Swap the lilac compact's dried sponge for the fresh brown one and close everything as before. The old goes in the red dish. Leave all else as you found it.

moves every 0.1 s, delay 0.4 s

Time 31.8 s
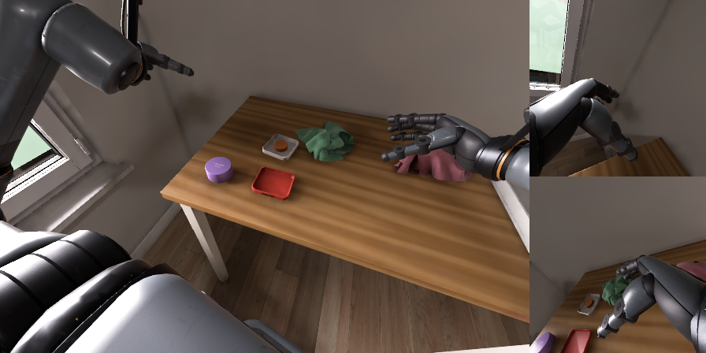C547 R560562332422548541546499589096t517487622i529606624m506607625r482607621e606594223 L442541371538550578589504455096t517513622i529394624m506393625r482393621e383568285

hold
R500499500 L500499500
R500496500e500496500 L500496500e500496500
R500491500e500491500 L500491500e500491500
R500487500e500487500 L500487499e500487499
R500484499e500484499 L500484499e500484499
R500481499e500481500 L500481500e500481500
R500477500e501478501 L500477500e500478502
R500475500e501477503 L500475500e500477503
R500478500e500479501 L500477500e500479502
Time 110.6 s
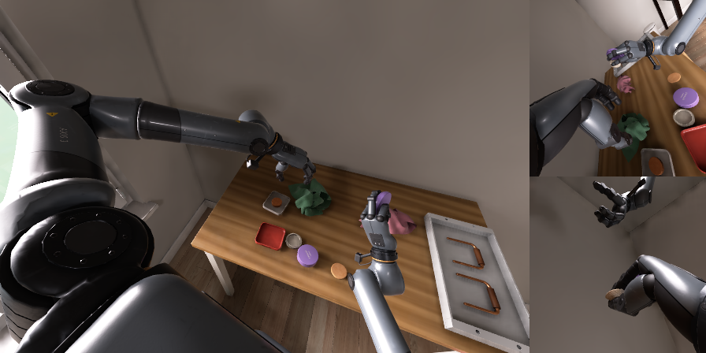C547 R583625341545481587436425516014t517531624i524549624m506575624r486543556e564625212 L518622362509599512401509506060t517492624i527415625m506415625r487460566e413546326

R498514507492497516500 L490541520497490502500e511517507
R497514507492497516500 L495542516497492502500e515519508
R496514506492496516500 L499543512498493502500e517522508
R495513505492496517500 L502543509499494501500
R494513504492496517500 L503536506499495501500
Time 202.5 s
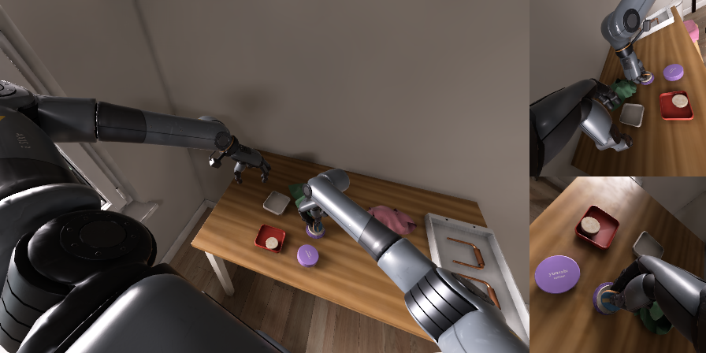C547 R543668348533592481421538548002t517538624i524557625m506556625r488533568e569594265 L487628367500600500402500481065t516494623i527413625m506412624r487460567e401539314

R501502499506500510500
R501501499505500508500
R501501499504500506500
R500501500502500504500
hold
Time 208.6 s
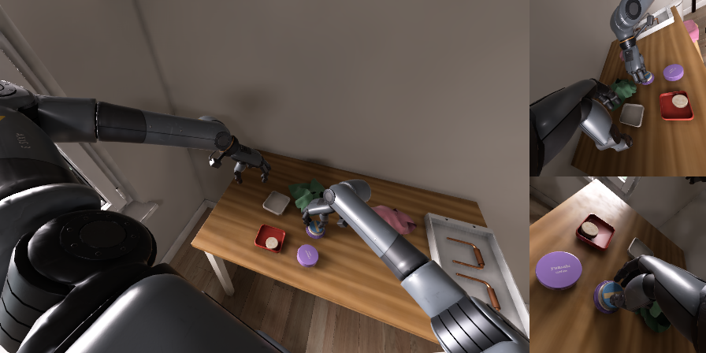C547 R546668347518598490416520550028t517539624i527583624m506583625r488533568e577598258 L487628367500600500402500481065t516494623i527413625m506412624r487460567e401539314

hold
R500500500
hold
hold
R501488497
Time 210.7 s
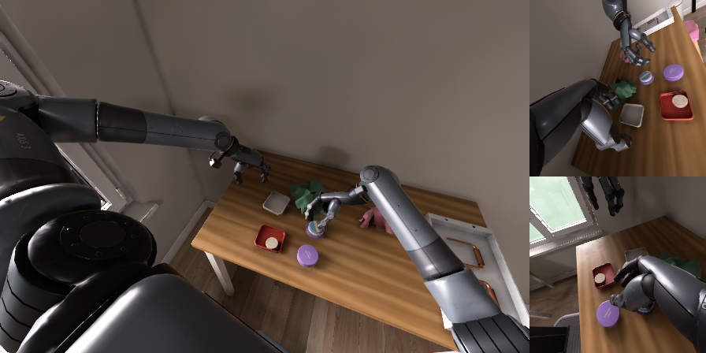C547 R540643332452566443447530580028t517539624i527583624m506583625r488533568e583600252 L487628367500600500402500481065t516494623i527413625m506412624r487460567e401540314

R504487493478512515500
R506486493478511515500
R507485494478510514500
R509485494478509514500
R510484494478508515500e505504491
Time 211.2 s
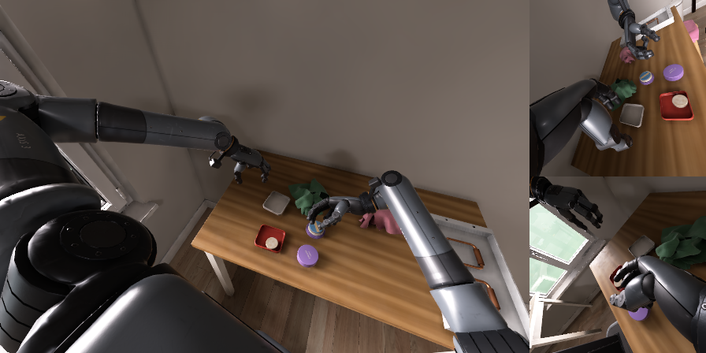C547 R540635328424527441458548577028t517539624i527583624m506583625r488533568e583603248 L487628367500600500402500481065t516494623i527413625m506412624r487460567e401540314

R512484495478507516500e505503490
R514484494478506516500
R516483494478505516500
R518484493477504517500
R520483493478503517500
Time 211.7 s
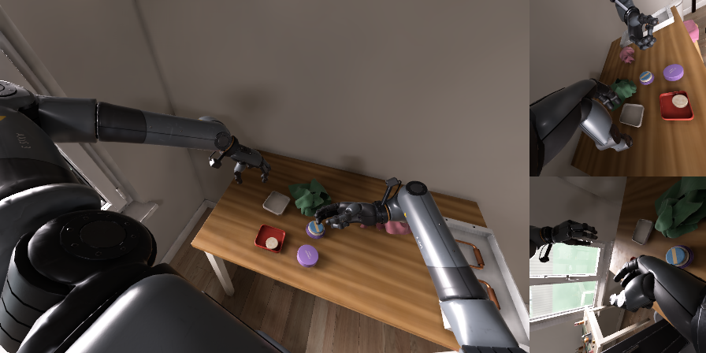C547 R544625325413481454454565560028t517539624i527583624m506583625r488533568e585606243 L487628367500600500402500481065t516494623i527413625m506412624r487460567e401539314

R522484493478502518500
R525484492478500518500
R527485490479498519500
R530484488480497519500
R531485486480496520500
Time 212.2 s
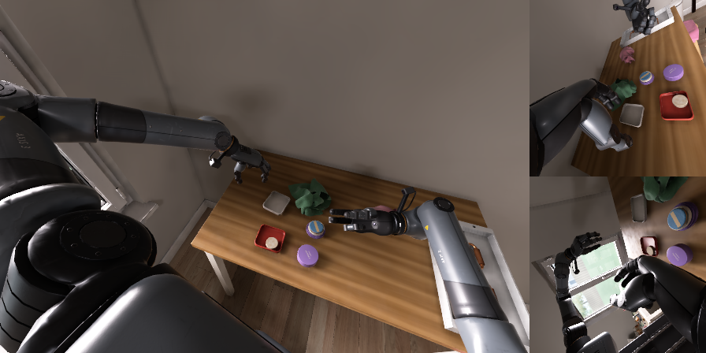C547 R554614322423440478437568536028t517539624i527583624m506583625r488533568e587608236 L487628367500600500402500481065t516494623i527413625m506412624r487460567e401539314

R533486485481495520500
R533487485483495519500
R527489487487495516500
R519492491491496511500
R509497496495498506500
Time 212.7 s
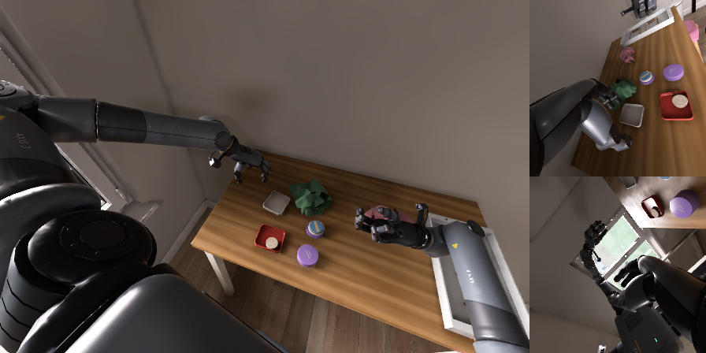C547 R570604317450413504414550509028t517539624i527583624m506583625r488533568e589610228 L487628367500600500402500481065t516494623i527413625m506412624r487460567e401539314

R503499499
hold
hold
hold
Rt500494501i500504501m500502500
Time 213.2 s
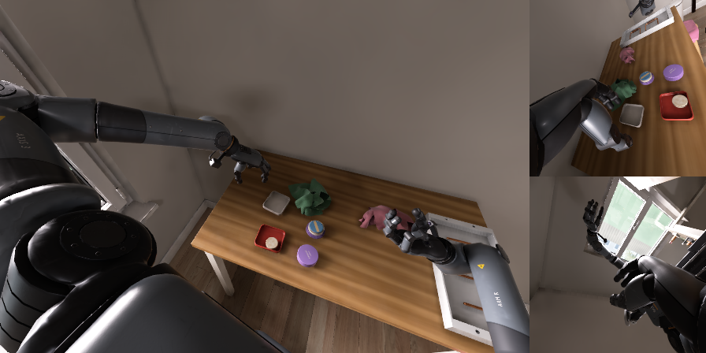C547 R582600313469407519405531495028t517539624i527583624m506583625r488533568e590611224 L487628367500600500402500481065t516494623i527413625m506412624r487460567e401539314

Rt499479503i501511502m500507501r500501500
Rt500462502i501515501m500516501r500503500
Rt500456498i502518498m500520500r499506499
Rt501466495m500517499
Rr500504500
hold
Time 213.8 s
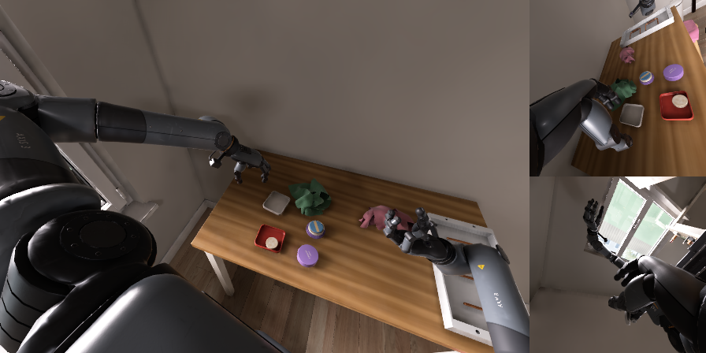C547 R582600313469407518405531496055t516521627i528594626m506590626r487534567e590611224 L487628367500600500402500481065t516494623i527413625m506412624r487460567e401539314

Rr500501500
hold
hold
hold
hold
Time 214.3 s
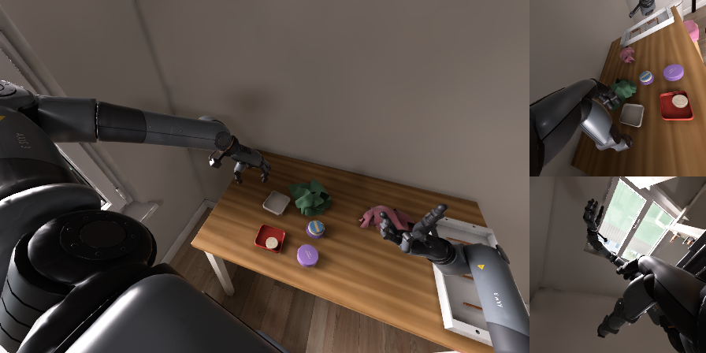C547 R582600313469407518405531496096t517488622i529606624m506607625r487540567e590611224 L487628367500600500402500481065t516494623i527413625m506412624r487460567e401539314

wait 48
L508505495500496500500t501503500i500497500m500497500
L518511490500493500500t501509500i501491500m500491500
L528516484500490500500t500513500i501487500m500487500
L534518481501488501500t500511500
L539520478501487500500
L541522476501486500500
L541523474501485499500
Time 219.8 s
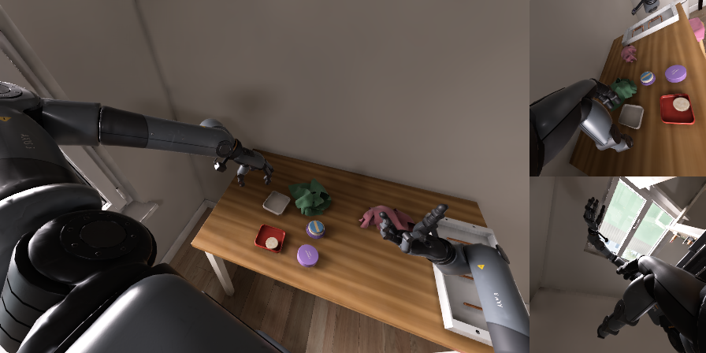C547 R582600313469407518405531496096t517487622i529606624m506607625r487540567e590611224 L492631364500600500403500474076t517499623i528407625m506407625r487460567e402543316

L540522473501485499500
L536521470501485499500e522546507
L533521466501486500500e524546503
L526520461501487500500e522546497
L519520458500488500500e519542493
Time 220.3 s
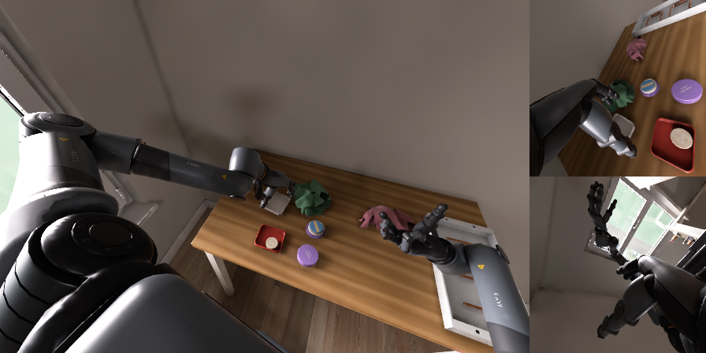C547 R582600313469407518405531496096t517487622i529606624m506607625r487540567e590611224 L513642351500600500413499451092t517508623i529399625m506399624r487460567e410565323

L517522460500489500500e520540490
L517524466501489500500e524538489
L516522475501491500500
R500500500 L513518484500494500500
L508511492500497500500
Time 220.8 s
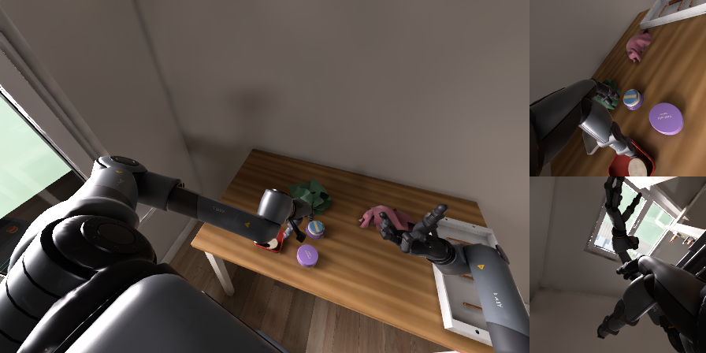C547 R582600313469407518405531496096t517487622i529606624m506607625r487540567e590611224 L528653331500600500428500430092t517508623i529399625m506399624r487460567e422588321

L503505497
hold
hold
hold
hold
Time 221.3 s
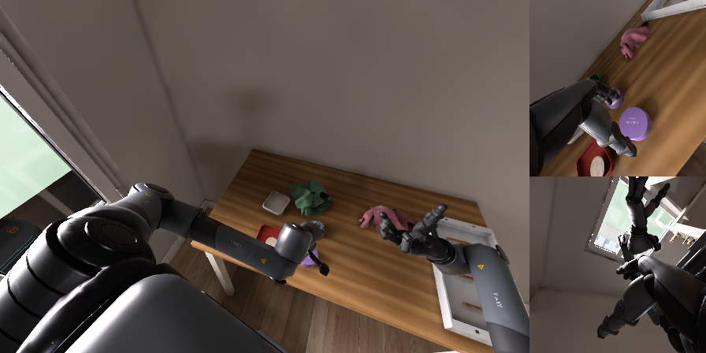C547 R582600313469407518405531496096t517487622i529606624m506607625r487540567e590611224 L534662321500600500437500422092t517508623i529399625m506399624r487460567e430599317

hold
L500500500500499500500
hold
Li500499500r500500501
Lt500502499i500498499m500498500r500501513
Lt500504499i500496499m500496500r500490537
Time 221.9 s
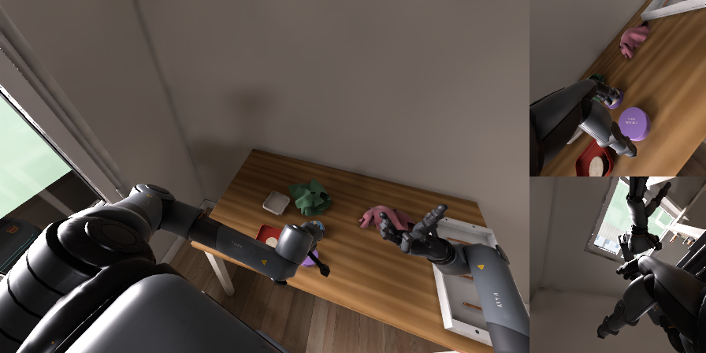C547 R582600313469407518405531496096t517487622i529606624m506607625r487540567e590611224 L534662321500600500438500422092t517508623i529399625m506399624r487460567e430599317

Lt500505499i500496499m500495500r497455553
Lm500496500r495439541
Lr496448519
Lr497470501
Lr499486498
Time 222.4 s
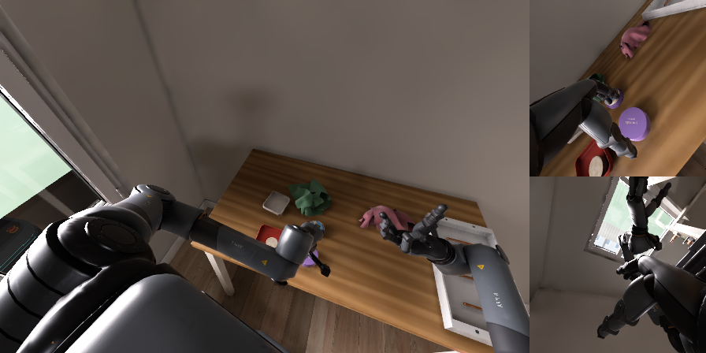C547 R582600313469407518405531496096t517487622i529606624m506607625r487540567e590611224 L534663321500600500438500422096t517511622i529395624m506395625r487452603e430599317

hold
hold
hold
hold
hold
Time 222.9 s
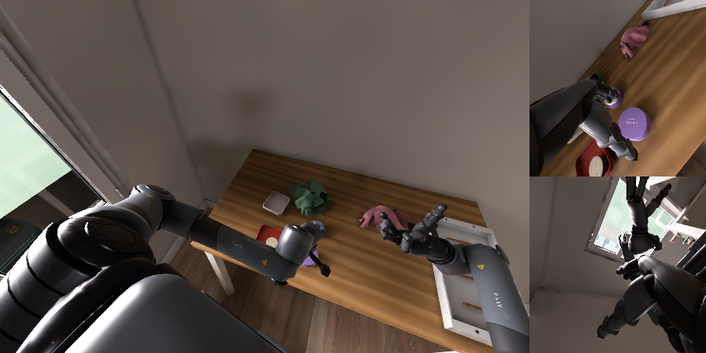C547 R582600313469407518405531496096t517487622i529606624m506607625r487540567e590611224 L534662321500600500438500422096t517513622i529395624m506393625r482394621e430599317

L502506499t500495502i500503501m500503500r500503500
L503512497i500504501m500505500r500505500
L503514497m500505500r500505500
L503513498t500489503i500506502m500505501
L502513499t500499500i500498499m500501500
L500513500
L499512499
